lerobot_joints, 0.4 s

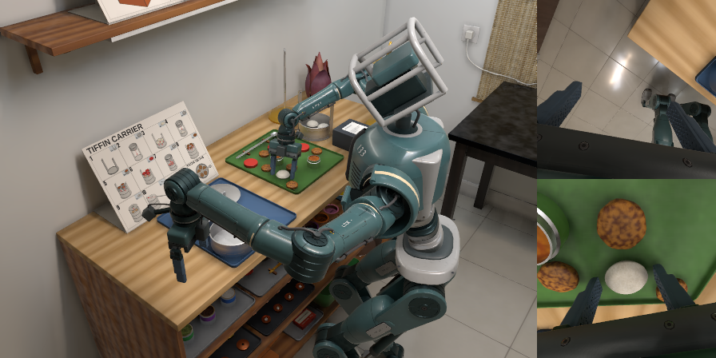R joints 92 63 -110 106 -82 61 136, 435 -256 20, 3 27 -96, -99 12 0, 67. L joints 130 69 -117 87 -77 101 16, 443 451 242, 1 1 -100, 0 -100 -1, 110. Torso joints 325. Base. Camera -2 1194 1050, 26 -78 -57, -95 -30 -3
{"right_j1.pos": 92.3, "right_j2.pos": 62.9, "right_j3.pos": -109.7, "right_j4.pos": 106.2, "right_j5.pos": -82.3, "right_j6.pos": 60.9, "right_j7.pos": 136.2, "right_grip.pos": 61, "left_j1.pos": 130.1, "left_j2.pos": 68.9, "left_j3.pos": -117.1, "left_j4.pos": 87.0, "left_j5.pos": -77.4, "left_j6.pos": 101.1, "left_j7.pos": 15.9, "left_grip.pos": 100, "t1.pos": 325.1, "forward.pos": 0.0, "left.pos": 0.0, "turn_left.pos": 0.0}

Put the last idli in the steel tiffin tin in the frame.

{"right_j1.pos": 92.3, "right_j2.pos": 62.9, "right_j3.pos": -109.7, "right_j4.pos": 106.2, "right_j5.pos": -82.4, "right_j6.pos": 60.9, "right_j7.pos": 136.2, "right_grip.pos": 42, "left_j1.pos": 130.1, "left_j2.pos": 68.9, "left_j3.pos": -117.1, "left_j4.pos": 87.0, "left_j5.pos": -77.4, "left_j6.pos": 101.1, "left_j7.pos": 15.9, "left_grip.pos": 100, "t1.pos": 325.1, "forward.pos": 0.0, "left.pos": 0.0, "turn_left.pos": 0.0}
